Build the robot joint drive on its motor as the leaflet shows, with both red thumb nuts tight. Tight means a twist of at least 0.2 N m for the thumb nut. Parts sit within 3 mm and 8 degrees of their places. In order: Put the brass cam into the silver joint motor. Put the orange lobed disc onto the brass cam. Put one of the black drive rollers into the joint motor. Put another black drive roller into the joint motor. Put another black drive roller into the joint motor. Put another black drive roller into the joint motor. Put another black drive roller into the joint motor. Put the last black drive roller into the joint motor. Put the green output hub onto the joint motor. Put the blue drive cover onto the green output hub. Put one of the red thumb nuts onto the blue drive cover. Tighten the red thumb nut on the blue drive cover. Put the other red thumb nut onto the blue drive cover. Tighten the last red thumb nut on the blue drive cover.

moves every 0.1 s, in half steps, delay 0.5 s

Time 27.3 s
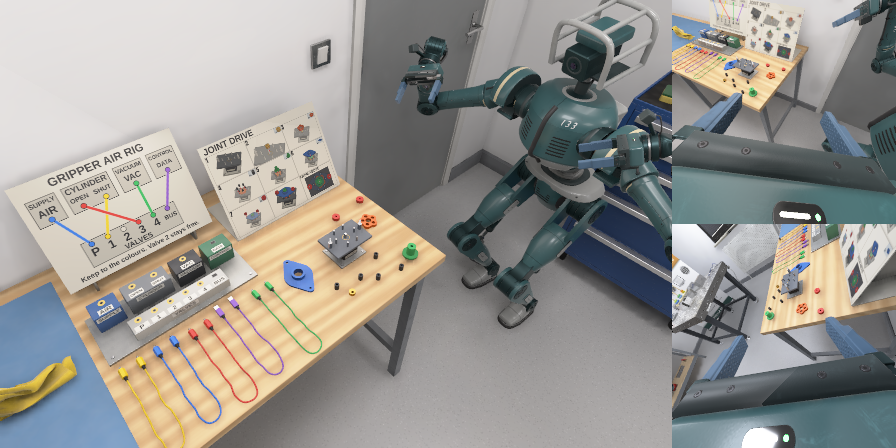C545 R568681570462545419424535555110e599725643 L660666477416543532544521588110e733709437

hold
R500496500 L500496500
R500484500e500486500 L500484500e500486500
R500470500e502470501 L500470500e500472500
R500460500e502460501 L500460500e500460500
R500450500e496452500 L500450500e503448499
R500450500e496452500 L500450500e504448497
R500458500e498458499 L500458500e503456499
R500462500e500462500 L500462500e500462500
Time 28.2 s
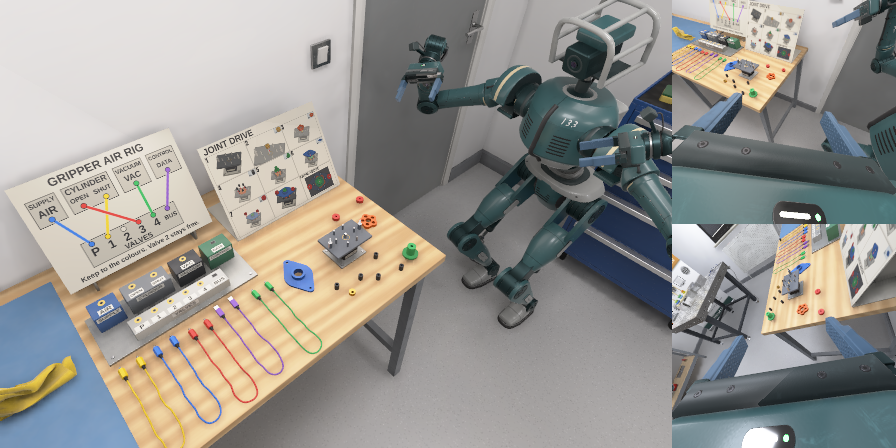C545 R568679570462545419424535555110e599724643 L660663477416543532544521588110e733707437

R500462500e500462500 L500462500e500462500
R500462500e500462500 L500462500e500462500
R500462500e500462500 L500462500e500462500
R500462500e500462500 L500462500e500462500
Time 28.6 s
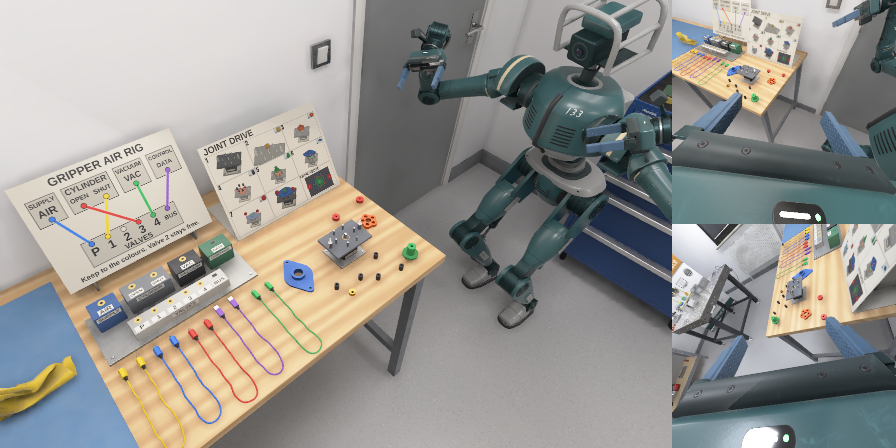C545 R568668570462545419424535555110e598714643 L660653477416543532544521588110e733697436

R500462500e500464500 L500464500e500464500
R500464500e500464500 L500464500e500464500
R500468500e502466501 L500466500e497468501
R500476500e508474502 L500476500e493480501
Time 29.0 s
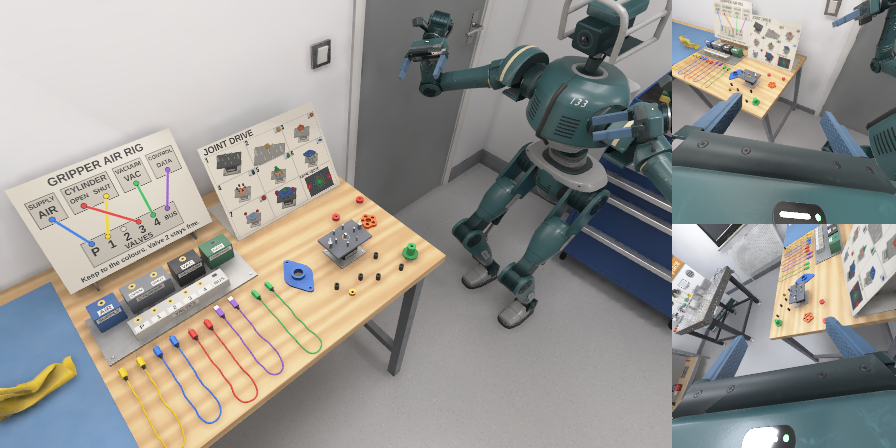C545 R568660570462545419424535555110e598705643 L660644477416543532544521588110e733688436

hold
hold
hold
L500496500
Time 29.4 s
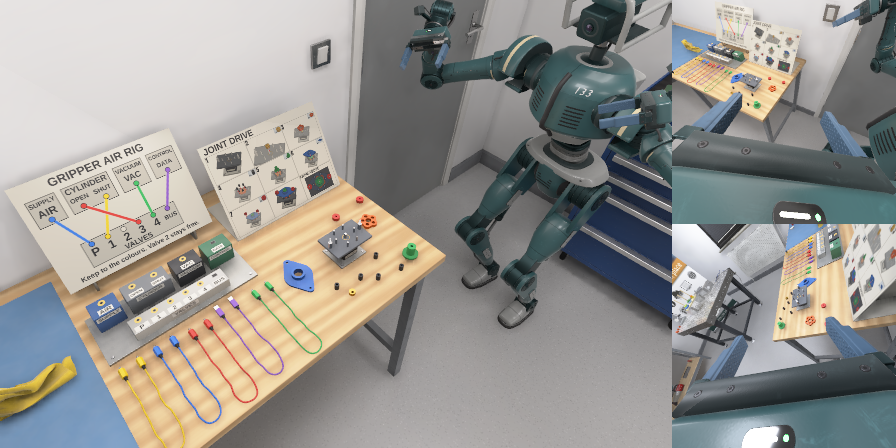C545 R568652570462545419424535555110e598697643 L660636477416543532544521588110e733680436

hold
hold
B500501499
L500500500 B501502498
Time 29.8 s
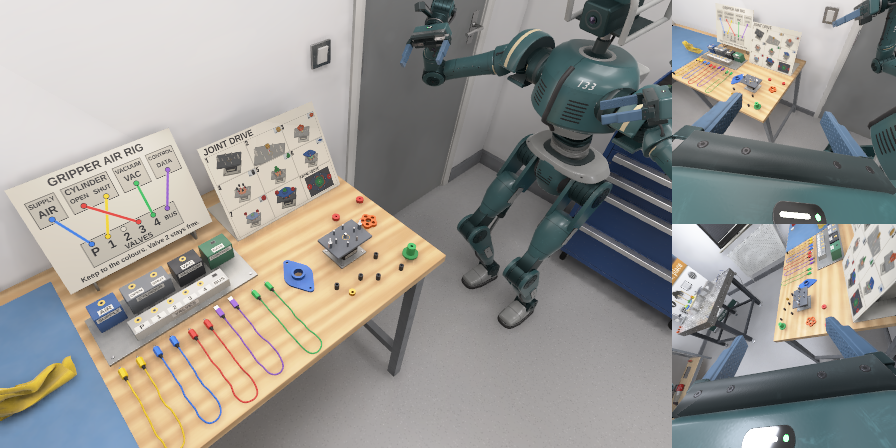C545 R568650570462545419424535555110e599694643 L660634477416543532544521588110e732677437

B502504496
B502506494
B502508493
B503509492
B504511490
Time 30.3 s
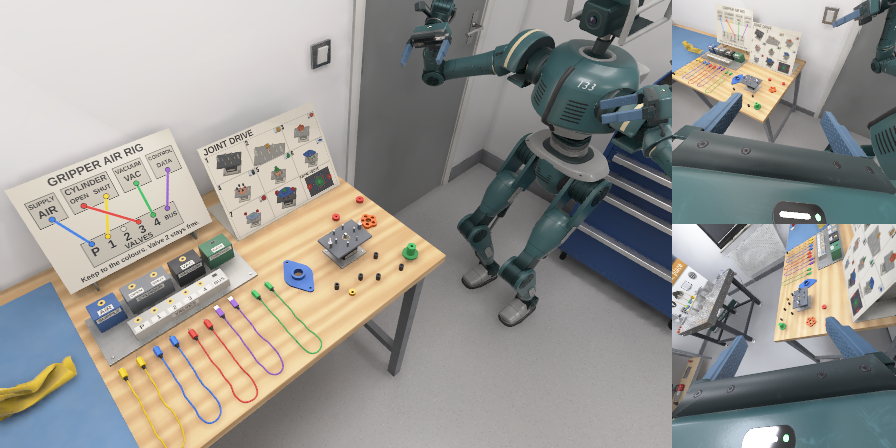C545 R568650570462545419424535555110e599693643 L660634477416543532544521588110e732677436

B504513488
B505514486
B505516485
B506517484
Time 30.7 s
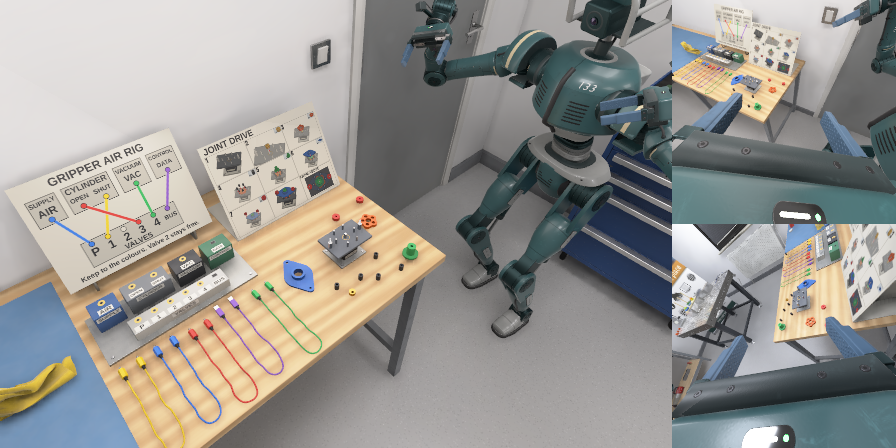C545 R568650569461545420425535556110e601693643 L659634476416543533545521587110e731677433

B507519482
B507520481
B507522479
B508523478
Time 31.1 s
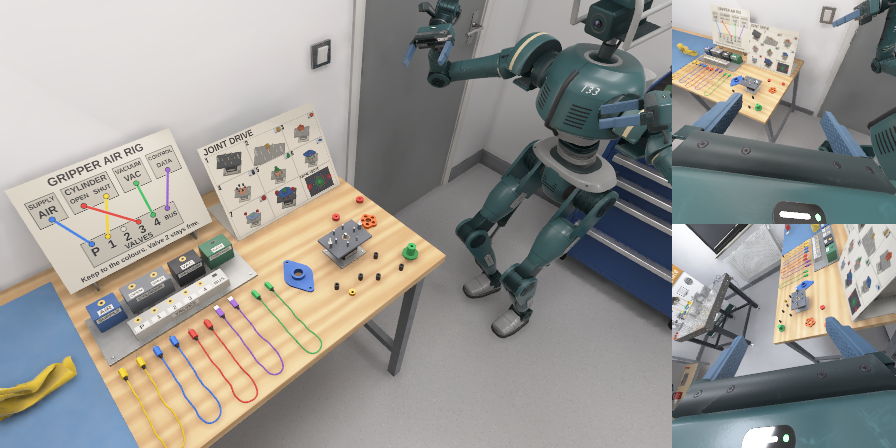C545 R569650568458545421427535558110e605693640 L657634472417543536548521585110e727677427

B509524477
B509526476
B509527474
B510528473
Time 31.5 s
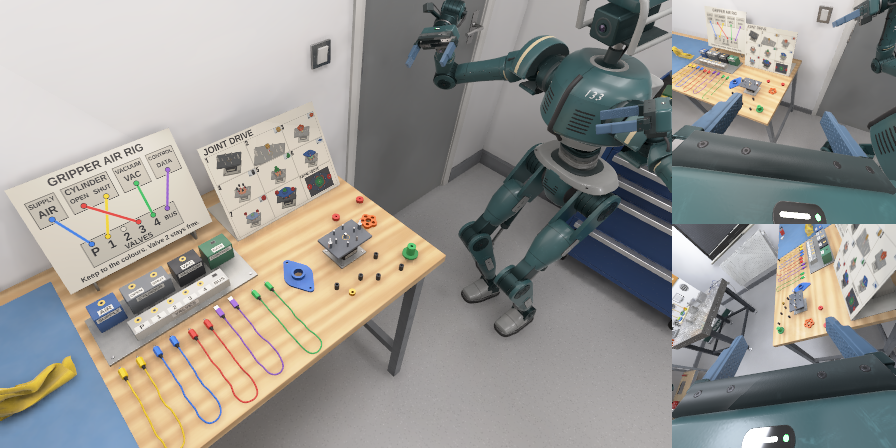C545 R571650567454545423430535562110e610693637 L653634466419543540552521583110e721677417

B511529472
B511531471
B511532470
B512533469
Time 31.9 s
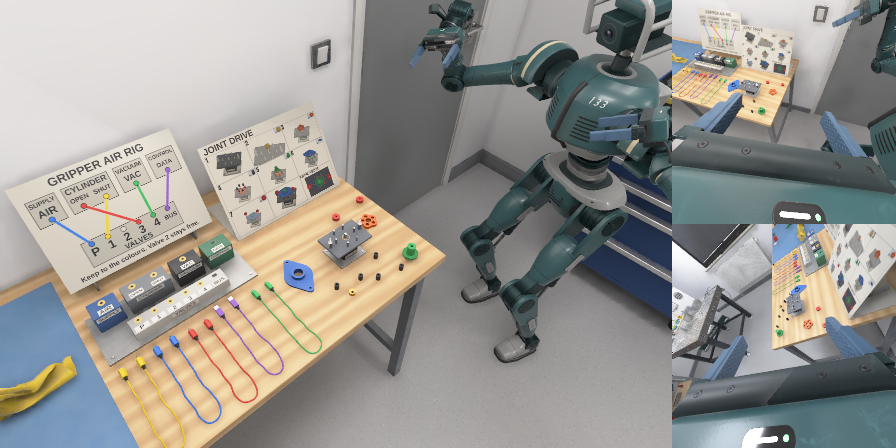C545 R573650565448545427435535567110e617693632 L647634458423543546558521578110e712677405

B512534468
B512534467
B513535466
B513536465
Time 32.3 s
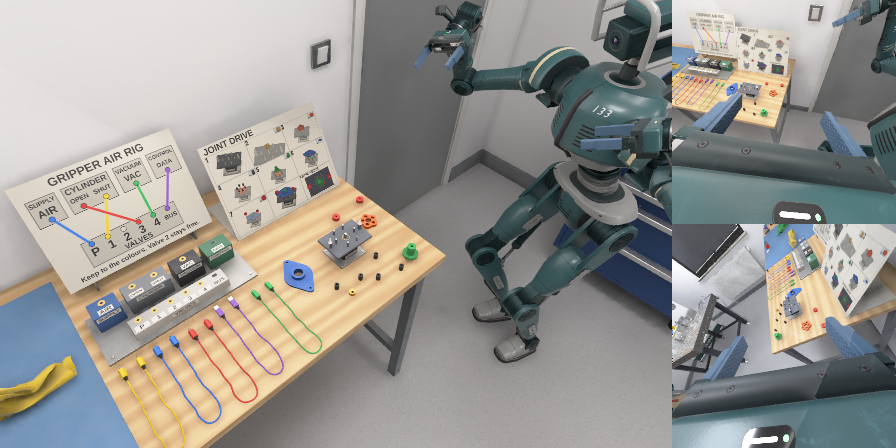C545 R576650563442545432441535573110e625693626 L640634450427543553565521573110e700677391

B513537465
B514537465
B514538464
B514538463
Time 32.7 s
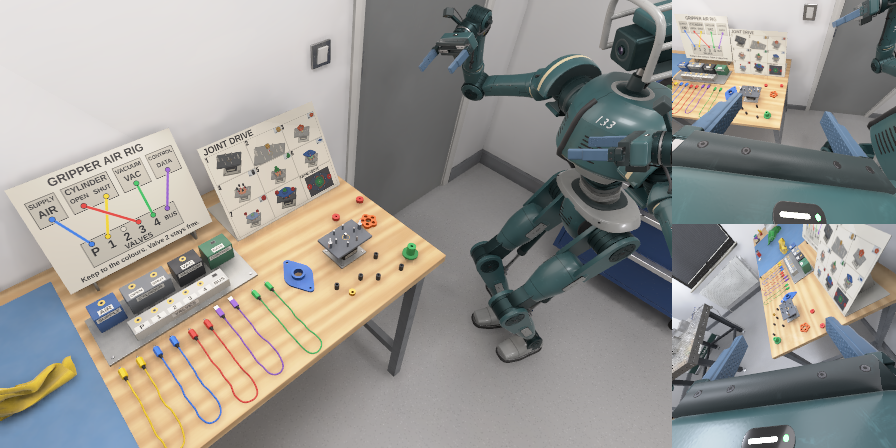C545 R578650559436545438448535578110e634693617 L631634440433543560572521566110e685677376

B514539463
B514539463
B514540462
B515540462
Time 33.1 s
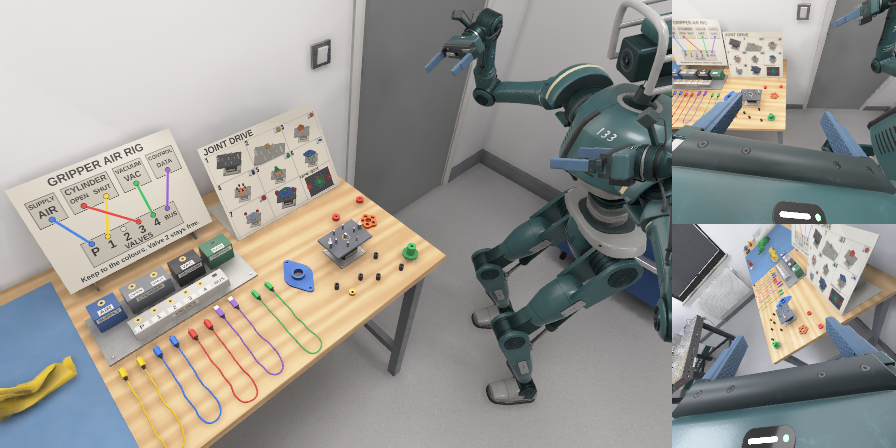C545 R580650556430545444456535583110e642693607 L622634433438543566578521559110e667677362

B515540462
B515540462
B514540462
B514539462
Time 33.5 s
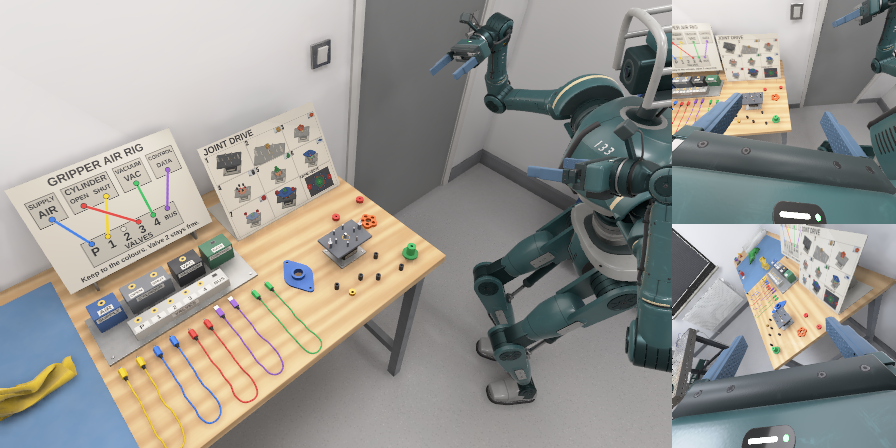C545 R583650551424545453467535588110e649693596 L608634424447543573585521549110e646677349

B515539462
B515539462
B514539462
B514539463
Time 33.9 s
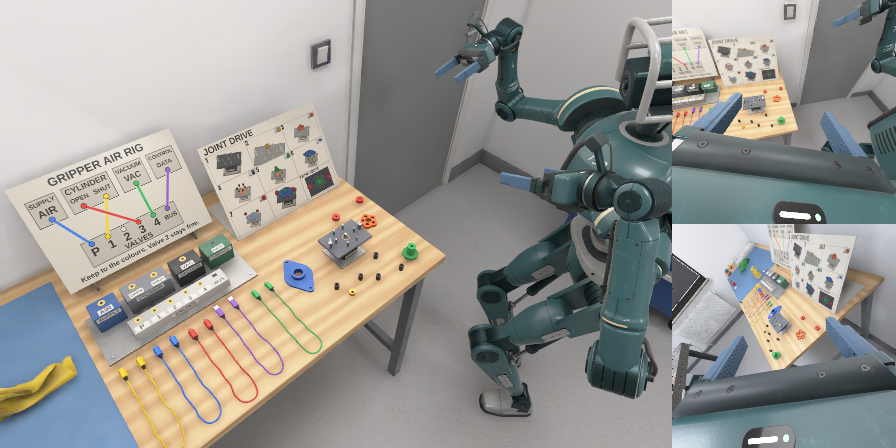C545 R584650547419545463477535591110e656693583 L594634417456543579590521538110e623677339

B514539464
B514538464
B513537464
B513537465
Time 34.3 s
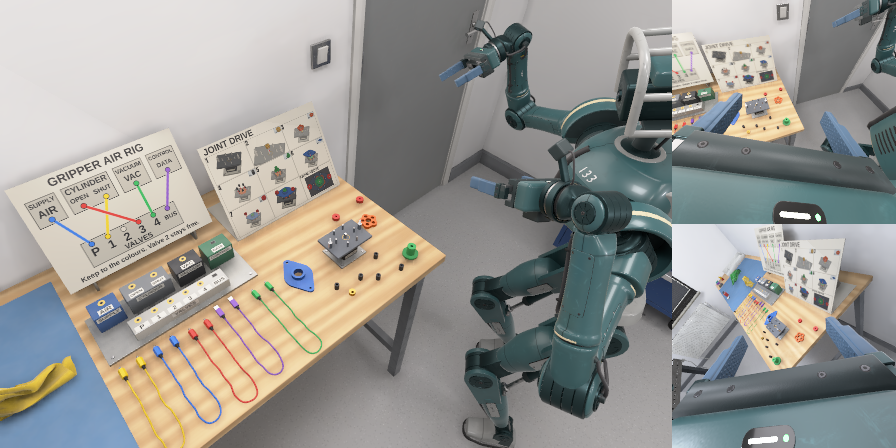C545 R585650542415545473488535593110e660693570 L580634412466543583594521528110e600677331

B513536466
B513535466
B513534467
B512534468
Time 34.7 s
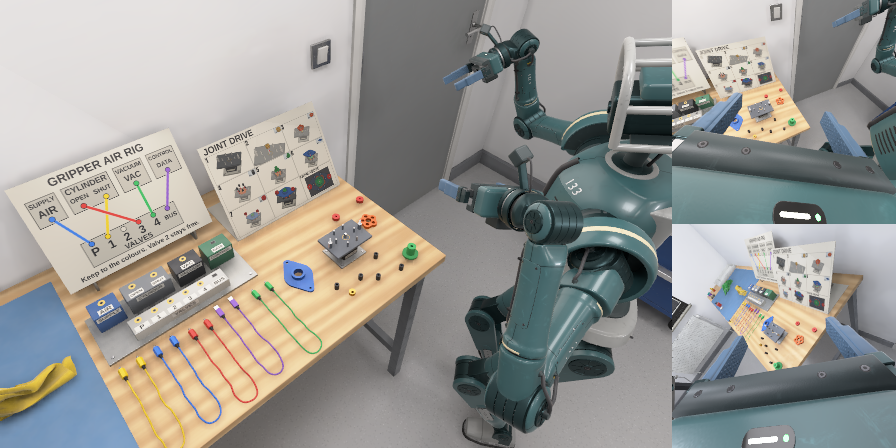C545 R585650538412545482499535594110e663693556 L566634409476543587596521517110e576677326

B511533469
B511532470
B511530471
B511529472
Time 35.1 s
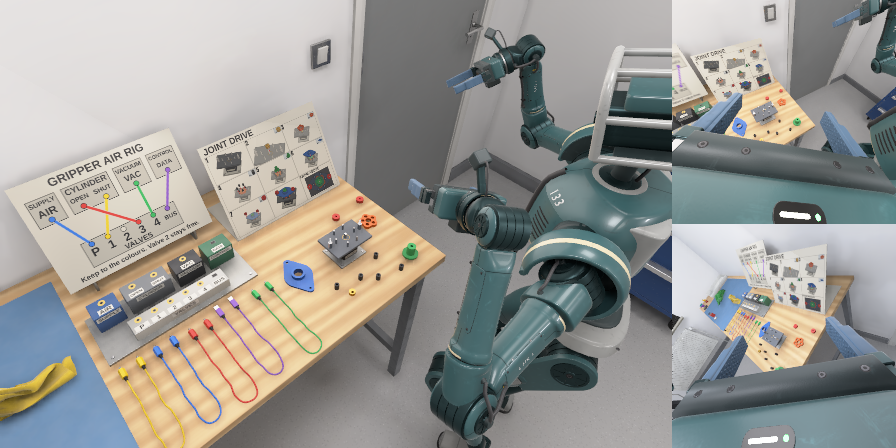C545 R585650533411545492509535593110e665693544 L552634408485543589598521506110e554677324

B510528473
B509527474
B509526476
B509525477
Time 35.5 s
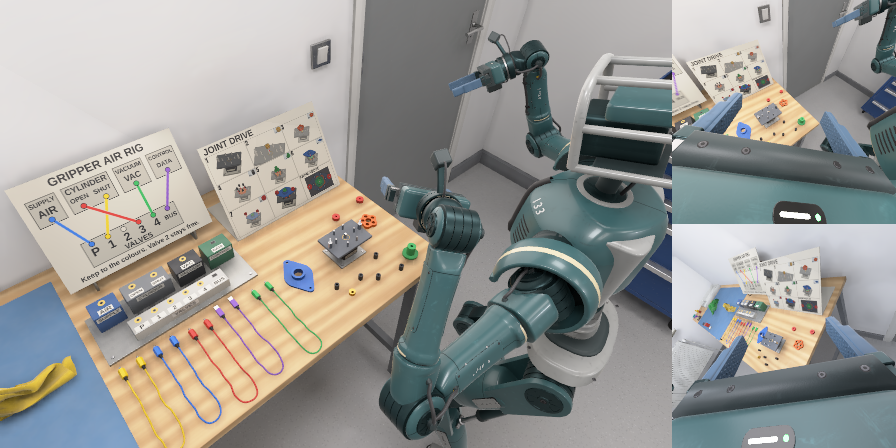C545 R585650529411545500518535592110e665693532 L540634407494543590598521497110e533677324

B508523478
B507522479
B507520481
B507519482
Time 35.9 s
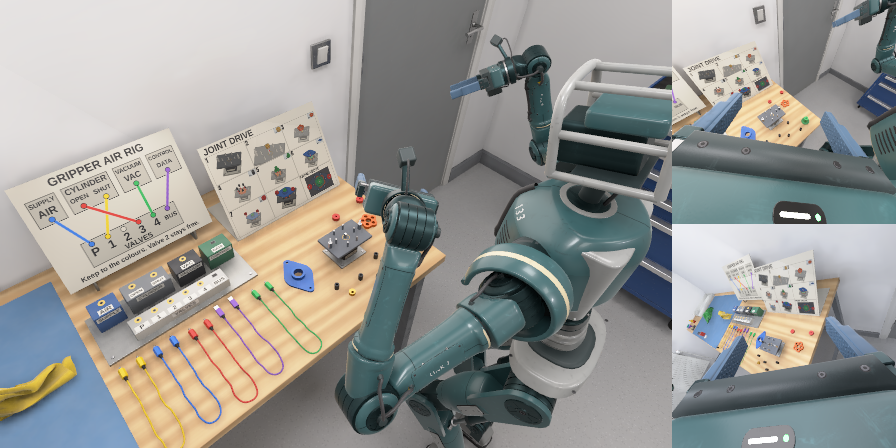C545 R584650526411545508526535590110e664693522 L529634408501543590597521489110e515677326

B506517484
B505515485
B505514487
B504513488
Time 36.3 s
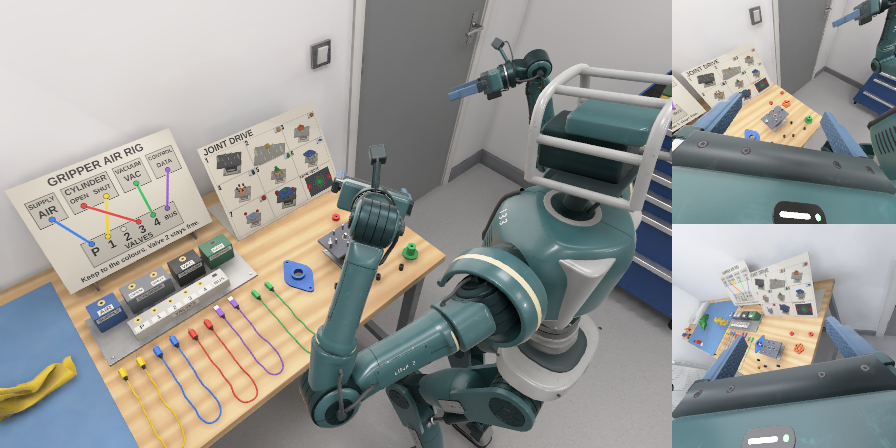C545 R583650524412545513531535589110e663693514 L521634410507543590596521483110e501677329

B503511490
B503509491
B503507493
B502506494
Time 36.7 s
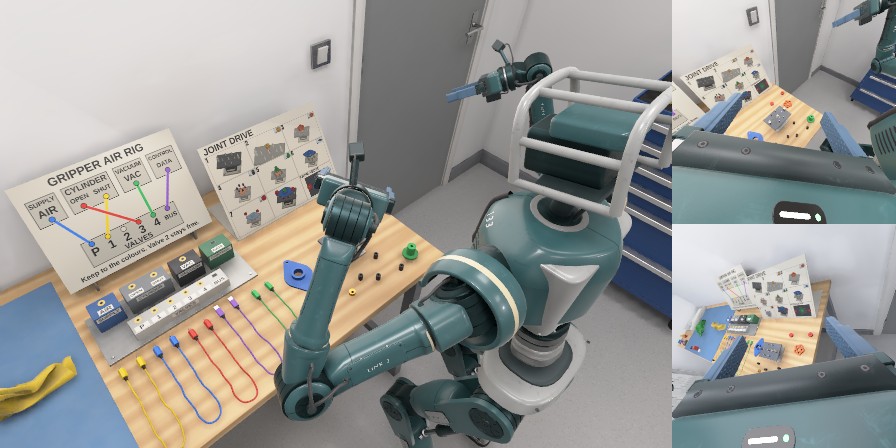C545 R583650522413545519536535587110e662693508 L514634411512543589595521477110e490677331

B501504496
B501502498
hold
hold
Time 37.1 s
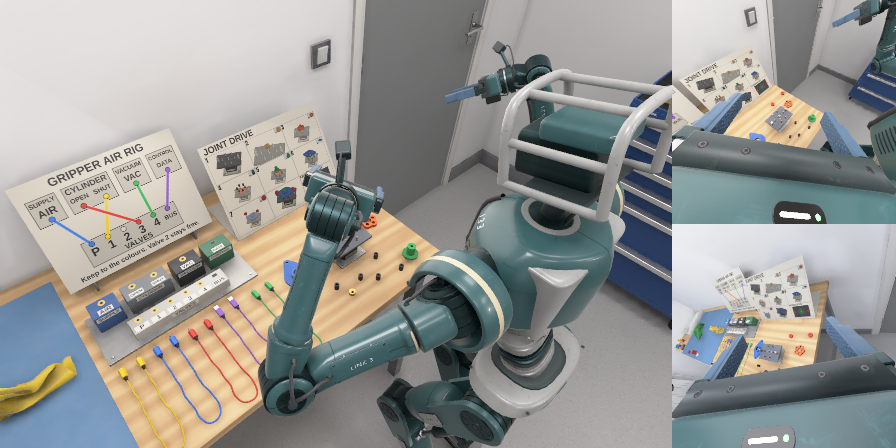C545 R582650520413545521539535585110e661693504 L510634412515543589594521474110e484677333

hold
hold
E504512
E512539
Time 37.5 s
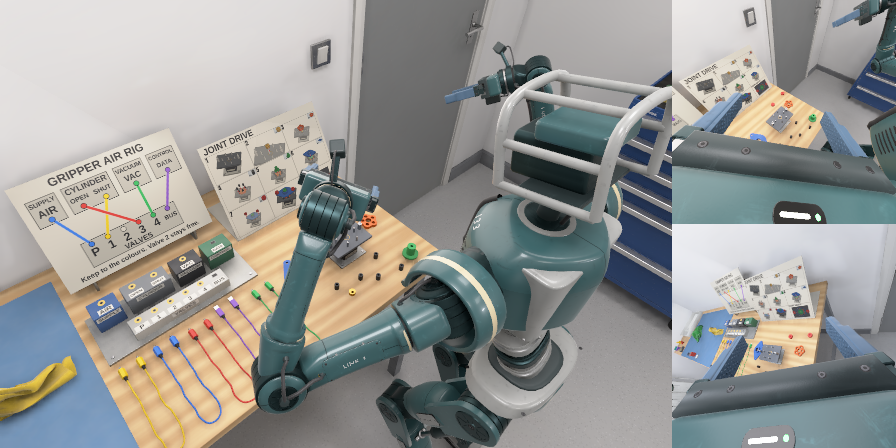C545 R582650520414545522540535585110e660693503 L508634413516543589594521473110e481677334

E522572
E529596
E531603
E526588
E517556
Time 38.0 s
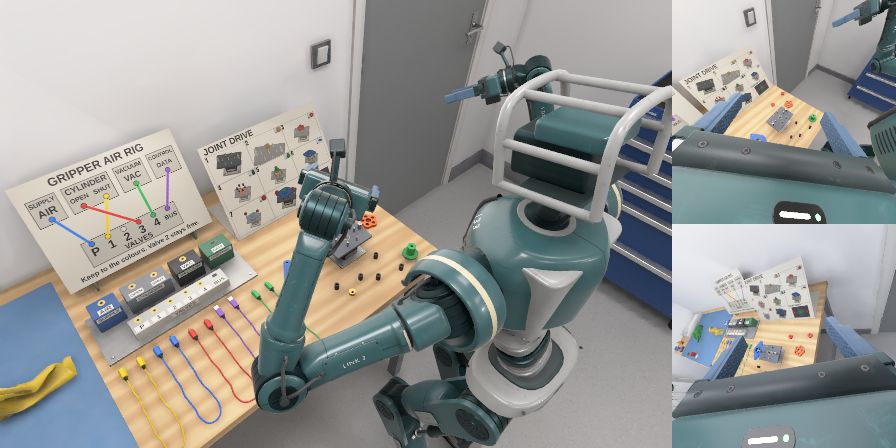C545 R582650520414545522540535585110e660693503 L508634413516543589594521473110e481677334

hold
hold
hold
hold
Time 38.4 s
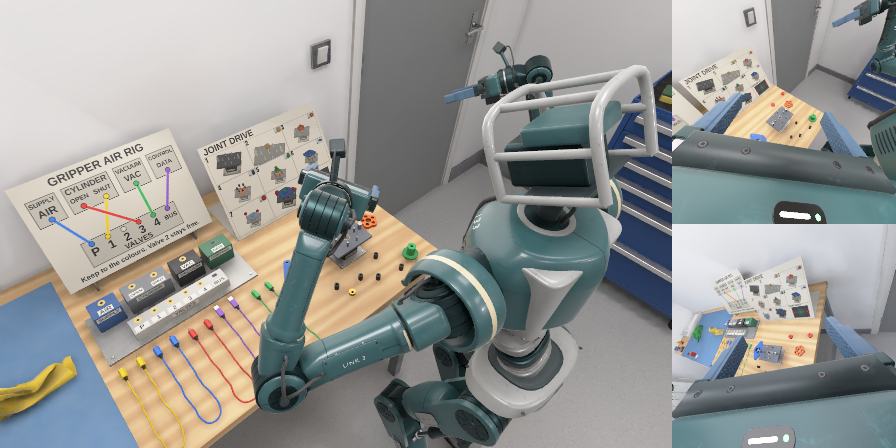C545 R582650520414545522540535585110e660693503 L508634413516543589594521473110e481677334

hold
hold
R491514487500496497460
R480532470503490495460
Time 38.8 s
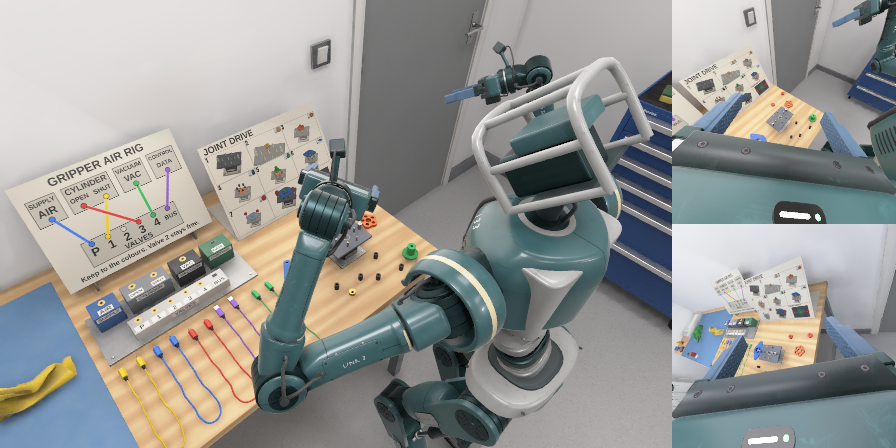C545 R582650520414545522540535585110e660693503 L508634413516543589594521473110e481677334

R467550452503484492460
R459564440504480489460
R458568436505478488460
R457568434507478489460
R457568434507478489461e477532485
R457570434507478489500e474532485
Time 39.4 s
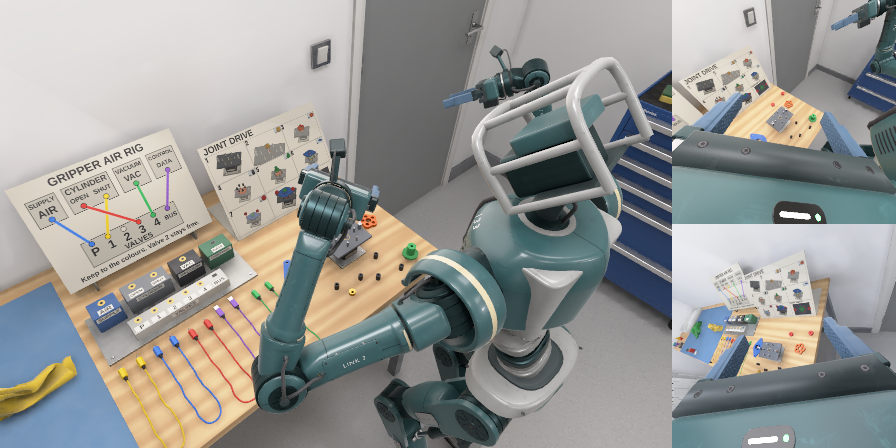C545 R581652518414546521539534586105e660695502 L508634413516543589594521473110e481677334

R457570434507478489500e475528487
R458568436508478488500e474526488
R458568436509478489500
R458568436508480491500
